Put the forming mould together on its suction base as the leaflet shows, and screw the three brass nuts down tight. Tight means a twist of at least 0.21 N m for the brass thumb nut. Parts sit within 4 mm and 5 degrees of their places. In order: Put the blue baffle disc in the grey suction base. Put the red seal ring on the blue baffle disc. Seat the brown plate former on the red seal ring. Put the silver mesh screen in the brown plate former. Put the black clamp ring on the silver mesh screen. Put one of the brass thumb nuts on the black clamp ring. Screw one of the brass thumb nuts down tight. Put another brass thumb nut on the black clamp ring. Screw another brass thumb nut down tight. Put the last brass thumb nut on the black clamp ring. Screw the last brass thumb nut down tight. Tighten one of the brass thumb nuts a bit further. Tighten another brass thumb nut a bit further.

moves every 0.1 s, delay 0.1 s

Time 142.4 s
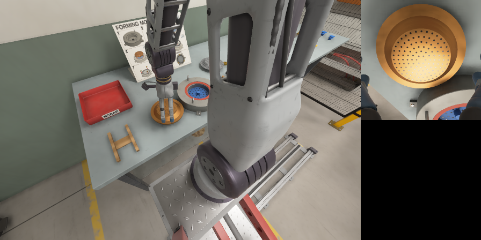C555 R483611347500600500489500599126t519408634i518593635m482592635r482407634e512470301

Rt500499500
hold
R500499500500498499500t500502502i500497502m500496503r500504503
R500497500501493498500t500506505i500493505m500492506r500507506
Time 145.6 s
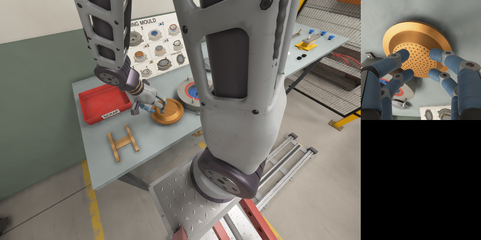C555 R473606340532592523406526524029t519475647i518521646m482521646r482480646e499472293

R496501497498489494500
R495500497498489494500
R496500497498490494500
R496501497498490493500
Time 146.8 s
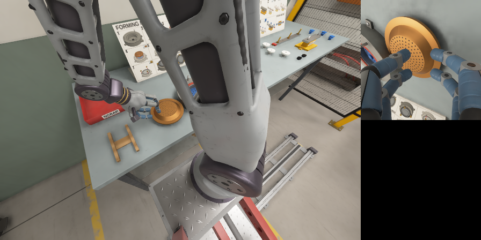C555 R468607336545584532419553476029t519477647i518523646m482523646r482477647e488475292

R496503498497491493500
R497503498497491493500
R497503498497490493500
R498504498496490493500
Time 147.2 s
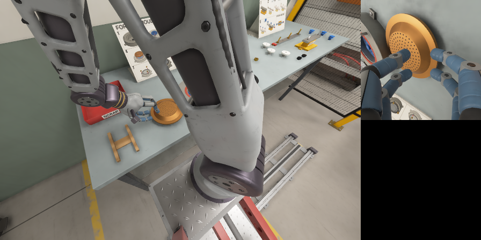C555 R466608335549580535429560462029t519477647i518523646m482523646r482477647e483478292

R499504499497493494500
hold
hold
hold
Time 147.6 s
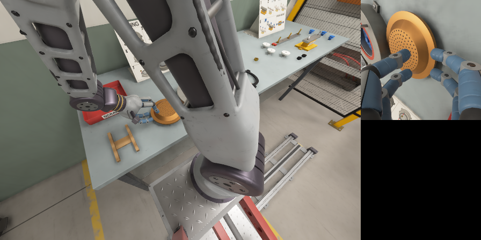C555 R466609335551578537437563454029t519477647i518523646m482523646r482477647e480479293

R500510500
R500519500
R499518500
R500512500
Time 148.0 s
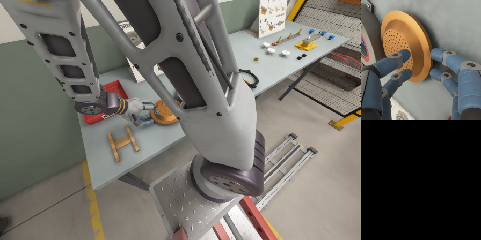C555 R466614335551578537437563455029t519477647i518523646m482523646r482477647e477482294

R503507502
R505503504
R506501504
R507500504
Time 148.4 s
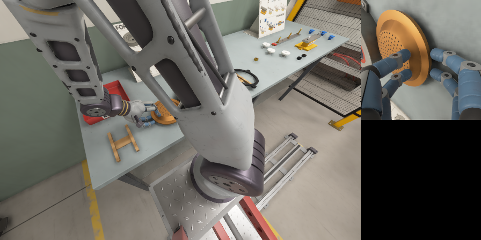C555 R467617336551578537437563454029t519477647i518523646m482523646r482477647e475483295

R506500504500500499500
R505500504501500498500m500499500
R503500502505500494500m500497500
R502500501508500490500
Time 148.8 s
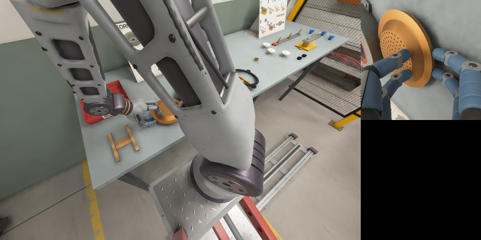C555 R469617337552577538438564455033t519477647i518526646m482527647r482477647e475483296

R501501501508500488500i500495500m500494500
R501501501508500488500i500494500m500493499
R502501501508500489500i500493500m500491499
R503502502507500490500i500492500m500491499
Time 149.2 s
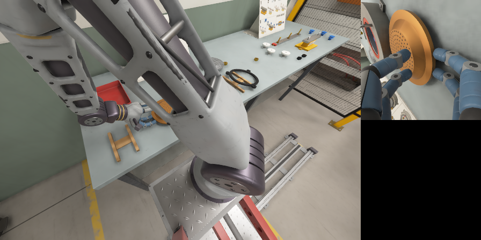C555 R468616336562564546448577463033t519477647i518527647m482527647r482477647e467489295

R504503502506500491500m500490499
R505503503506500491500i500492499
Ri500492499m500491498
Rm500491498
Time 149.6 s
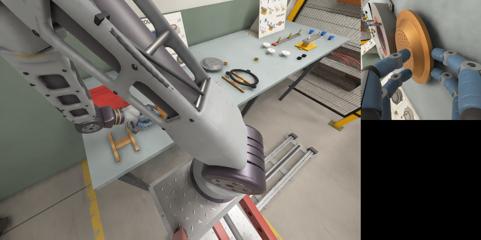C555 R467615336568555550456584468030t519477647i518524647m482524647r482477647e461493294

hold
hold
Rm500493499
Rm500496499
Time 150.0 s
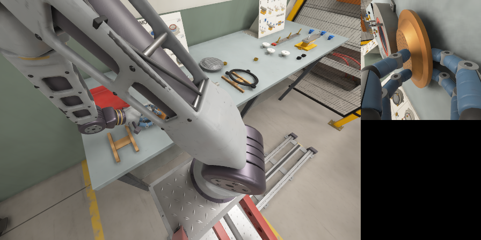C555 R469616337568553550457585469025t519477647i518519647m482519646r482477647e460494295

R500500500i500499499m500497499
R497500498498500502500i500500499m500498499
R494499496495500507500i500501499m500499499
R494498496493500511500i500503500m500501500
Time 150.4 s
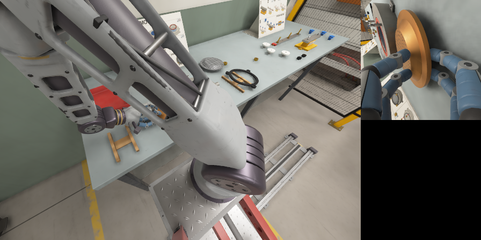C555 R468616336567556549455583467025t519477647i518519646m482519646r482477647e460494295

R497499497491500513500i500502500
R499499499490500514500i500501500m500500499
R500500501491500513500i500501500m500501500
R502501502494500508500m500503500
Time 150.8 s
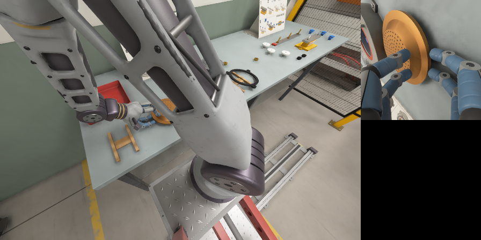C555 R467616335555573540441568457028t519477647i518522646m482520646r482477647e470486295

R504501502497500504500i500501500
R506501504
R508500506
R507500505501500499500
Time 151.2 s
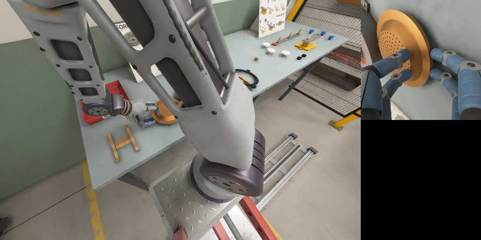C555 R468617337551578537437563454030t519477647i518524646m482523646r482477647e475483296

R506500504502500497500
R504501503505500493500i500496500m500496500
R503501502507500489500
R502502501508500487500i500492500m500493500
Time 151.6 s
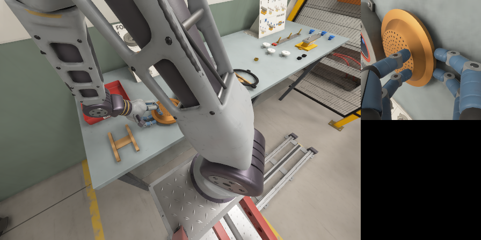C555 R469616337555574540440568457035t519477647i518528647m482528646r482477647e474484296

R503502501509500488500m500492500
R504502501508500489500i500490499m500490500
R505502502507500489500i500489499m500489499
R506503503507501490500i500488498m500489498
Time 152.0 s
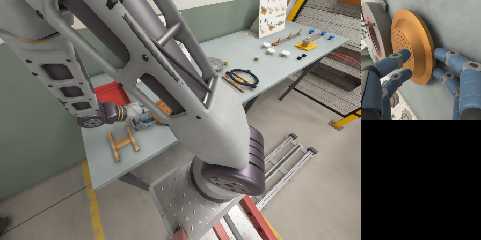C555 R468615337564561547451579464034t519477647i518528647m482528648r482477647e466490295

R507504504506500491500i500488498m500488498
Ri500489498m500489498
R503502502503500497500m500493499
hold
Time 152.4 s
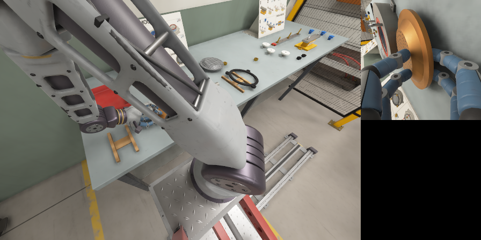C555 R470616337568553550457585468025t519477647i518518646m482519646r482477647e460494295

Ri500498499m500498499
R500499500i500500499m500499499
R500496500499500501500i500501500m500500499
R501492500498500503500i500502500m500501499
